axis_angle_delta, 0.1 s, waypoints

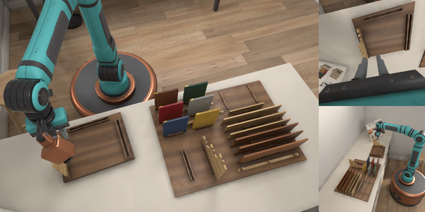R 563 -310 196, 9 -2 -100, 14 99 -1, 26. Base. Camera 998 -154 930, -45 23 -86, 47 88 -1

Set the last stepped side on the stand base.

position: 5.4 10.4 1.2; rotation: 0.90 -0.42 0.12 0.7
base: 0.0 0.0 0.0
